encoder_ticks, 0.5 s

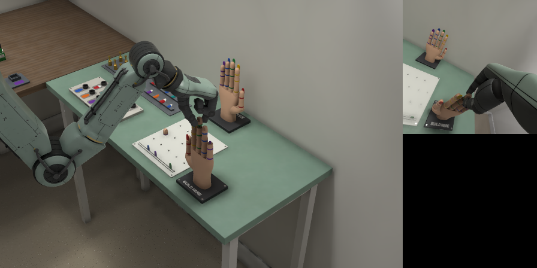R joints 2 17 122 0 -97 -3, 629 2 231, 7 -3 -100, 100 1 7, 2, tips 20 42 149, 21 72 150, 9 54 76, -13 52 67. Torso joints 650. Base. Camera 159 -1067 1066, 32 73 -60, 91 -41 0
2069,2240,3431,2053,943,2016,2,20,42,149,21,72,150,9,54,76,-13,52,67,650,0,0,2048

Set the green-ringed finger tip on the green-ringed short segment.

2071,2233,3421,2060,958,2012,0,21,51,146,22,65,147,8,53,77,-13,52,67,650,0,0,2048
